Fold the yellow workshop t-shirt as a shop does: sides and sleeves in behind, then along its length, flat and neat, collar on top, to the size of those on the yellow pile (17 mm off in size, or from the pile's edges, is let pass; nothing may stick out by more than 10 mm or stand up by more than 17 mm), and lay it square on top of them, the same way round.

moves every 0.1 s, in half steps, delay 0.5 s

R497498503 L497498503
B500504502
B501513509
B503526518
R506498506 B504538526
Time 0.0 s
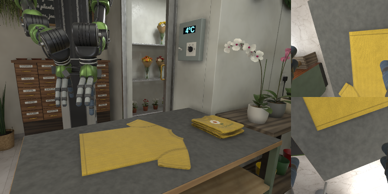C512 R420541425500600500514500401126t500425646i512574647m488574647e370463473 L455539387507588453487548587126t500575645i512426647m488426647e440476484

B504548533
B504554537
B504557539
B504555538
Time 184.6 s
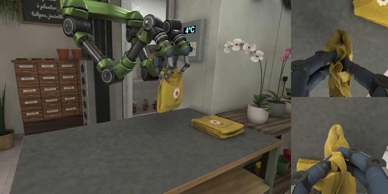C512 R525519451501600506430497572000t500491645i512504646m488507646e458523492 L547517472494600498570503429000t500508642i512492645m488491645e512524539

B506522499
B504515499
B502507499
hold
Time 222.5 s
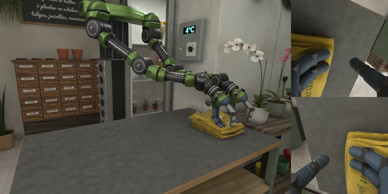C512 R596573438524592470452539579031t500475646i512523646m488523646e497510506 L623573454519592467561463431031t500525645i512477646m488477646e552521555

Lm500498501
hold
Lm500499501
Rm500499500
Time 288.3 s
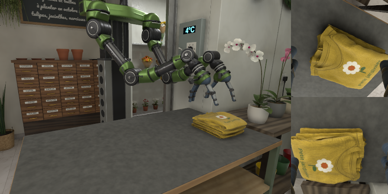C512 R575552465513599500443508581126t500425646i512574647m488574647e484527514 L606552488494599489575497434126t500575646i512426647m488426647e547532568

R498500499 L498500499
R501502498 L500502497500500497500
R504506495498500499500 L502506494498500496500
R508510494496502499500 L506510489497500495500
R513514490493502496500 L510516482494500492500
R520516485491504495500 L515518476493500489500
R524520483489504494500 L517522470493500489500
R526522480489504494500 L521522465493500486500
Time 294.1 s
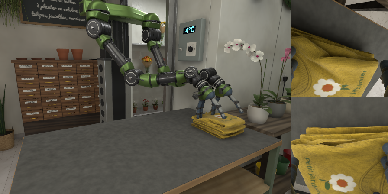C512 R585570460520596480450527582126t500425646i512575646m488574647e484528518 L613570478515596476571473435126t500575646i512425646m488426646e541537571

Li500499499
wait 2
R497500503i500500499
R495500503 L495502503
Rm500502500 L493502505m500501500
R493500505 L492502506m500501500
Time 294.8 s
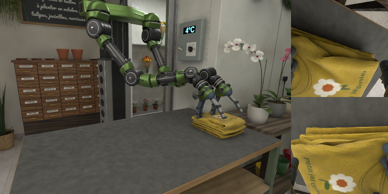C512 R585571460520596480450527582126t500425646i512574647m488574646e484528518 L613570478515596476571473435126t500575646i512425646m488426647e541537571

R492502506i500501500 L492502506i500499500m500499500
R491502508i500502500 L491504508m500499500
R491502508m500502499 L491504508
R489502507 L490504510
R489502507 L488504508i500495498
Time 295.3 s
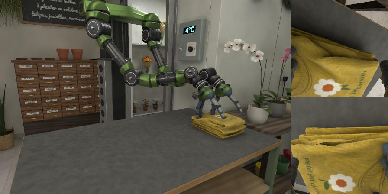C512 R585571461520596480450527582126t500425646i512573646m488574647e484529518 L613570478515596476571473435126t500575646i512426646m488426647e541537571

R489502507i500503499m500503498 L488504508
R492502506 Li500494497m500499499
R492502506i500503498 L492504506i500493497
Ri500503498 Li500492497
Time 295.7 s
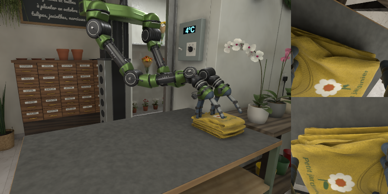C512 R584571461520596480450527582126t500425646i512573647m488573647e483529519 L612570479515596476571473435126t500575646i512429648m488426647e540537572

Rm500503499
Lm500499500
Ri500503499 Li500493498
Rm500503499
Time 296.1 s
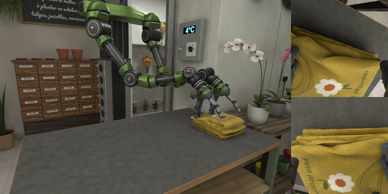C512 R583571462520596481450527582126t500425646i512573647m488573647e482530519 L611570480515596477571473435126t500575646i512429648m488427647e540538573

hold
Ri500501500 Li500494497
Lm500501501
hold
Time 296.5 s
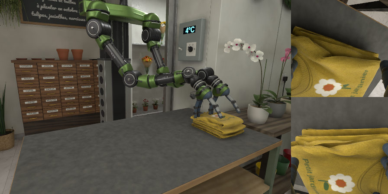C512 R582571463520596480450527582126t500425646i512574646m488574646e482531519 L610570480515596477571473435126t500575646i512426647m488425646e539538573

R496502502 L495504503
R495502503i500501500 Lm500502500
R492502506i500500501 L493504505i500495497
R491502508i500499500m500502500 L493504505
R491502508 L493504505
R492502506i500502499 L493504505
R493502505i500503499
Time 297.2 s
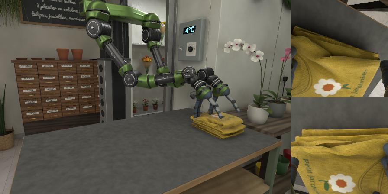C512 R582571463520596481450527582126t500425646i512575646m488574646e482531519 L610570480515596477571473435126t500575646i512426647m488425647e539538573

Ri500503499m500504498 L496502505
Ri500502499 L496502505
Li500495498
R496502502m500505497 Li500495499m500499500
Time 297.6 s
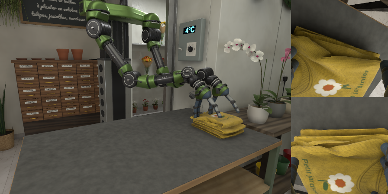C512 R582571464520596481450527582126t500425646i512572647m488573647e481531520 L610570480515596477571473435126t500575646i512426646m488427647e539539574

Rm500506497
hold
hold
Li500496498
R497498500m500505498 L496500502
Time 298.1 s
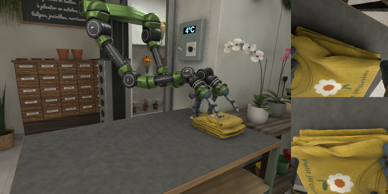C512 R581571464520596481450527582126t500425646i512575646m488572647e481532520 L610570481515596476571473435126t500575646i512425646m488427647e539539574

R497494500500498500500m500506498 L496496502500500500500
R497486500502498501500i500499500 L497488503502500501500
R497478500503498503500 L497480503502500504500i500497499
R497466500506498502500 L497468503503500505500
R494458501507496504500m500499501 L497458503504500508500i500499500
R492452501509496505500m500496502 L495452506507500511500i500503501
R492450501510496503500 L495450509507498514500i500504501
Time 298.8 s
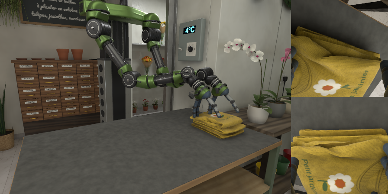C512 R581571464520596481450527582126t500425646i512575646m488574646e480532520 L610570481515596477571473435126t500575646i512425646m488426647e539539574

R490450502512496505500m500497501 L493452512508498512500
R487454503512496505500 L493454515508500512500
R485456503512494505500m500499500 L490458518508500512500
R481460505511494506500 L488462521507500514500
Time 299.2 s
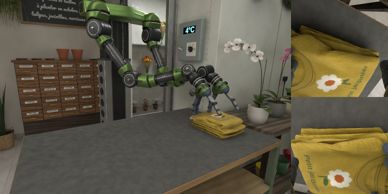C512 R581567464519597483449524582126t500425646i512574646m488579645e481531519 L609567481513597478572476434126t500575646i512422645m488426647e540538573

R481466505511494506500 L487466523507500514500
R481472505509496505500 L487472523507500514500
R482478503509496505500 L488478521507500511500
R485482503507498504500 L490484518506500508500
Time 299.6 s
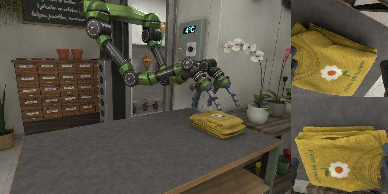C512 R580559465517598490446518582126t500425646i512574646m488574647e483529517 L609559483506598482573483434126t500575646i512426646m488426647e543535570

R487488503506498502500 L491488514
R490492502 L494492511502500504500
hold
hold
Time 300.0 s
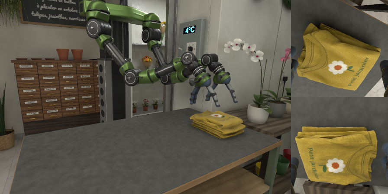C512 R577554465514599495443512581126t500425646i512574646m488574647e484528516 L607554486499599486574491434126t500575646i512426646m488426647e545534569

hold
hold
R493496502 L492496504
R485496506 L486496507
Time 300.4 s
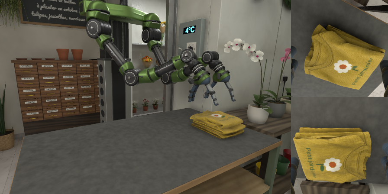C512 R575552466513599499442508581126t500425646i512574646m488574647e484528515 L606552488496599488574496433126t500575646i512426646m488426647e546533568

R471492510498500499500 L476492511500500497500
R456490513497500497500 L465490515498500496500
R438486519 L448486522497502495500
R420484525494500498500 L436482528497502495500
R404482532494500498500 L421480536495504493500
